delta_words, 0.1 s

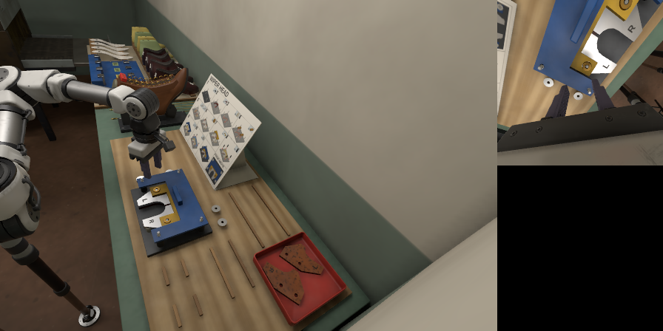R -227 524 541, 0 100 -1, -31 -1 -95, 44. Base. Camera 649, 10 65 76, 99 -15 0

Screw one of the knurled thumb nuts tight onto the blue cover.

R left 43 down 7 away 30 ccw 18 tipleft 1 B500500500
